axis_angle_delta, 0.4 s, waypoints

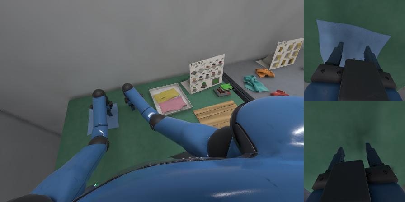R 602 -5 873, 0 1 -100, 100 0 0, 62. L 604 182 874, 0 1 -100, -100 1 0, 61. Base. Head -17 54. Camera 99 -26 1613, 55 -17 -81, -30 -95 0

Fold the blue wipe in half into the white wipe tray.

right position: 0.0 0.2 -0.1; rotation: -0.05 -0.99 0.11 0.1
left position: 0.0 0.2 -0.1; rotation: -0.98 -0.02 -0.18 0.5
base: 0.1 9.7 0.0
head: -0.1 0.0
